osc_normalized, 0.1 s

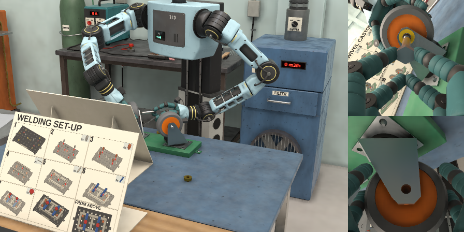R 390 47 899, -52 24 -82, -42 -91 0, 74, tips 18 -45 131, 19 45 131, -19 54 130, -19 -54 130. L 293 112 895, 89 -45 3, -20 -46 -86, 12, tips 19 14 130, 19 -15 131, -19 -5 130, -19 5 130. Base. Camera 1491 1388 1495, -67 -66 -33, -70 71 1

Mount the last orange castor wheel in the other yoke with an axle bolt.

[0.000, 0.000, 0.000, 0.000, 0.000, 0.000, -0.34, 0.000, 0.000, 0.000, 0.000, 0.000, 0.000, 0.000, 0.000, 0.000, 0.000, 0.000, 0.000, 0.013, -0.006, -0.001, 0.000, 0.000, 0.000, 1.00, 0.000, 0.000, 0.000, 0.000, 0.000, 0.000, 0.000, 0.000, 0.000, 0.000, 0.000, 0.000, 0.000, 0.000, 0.000]
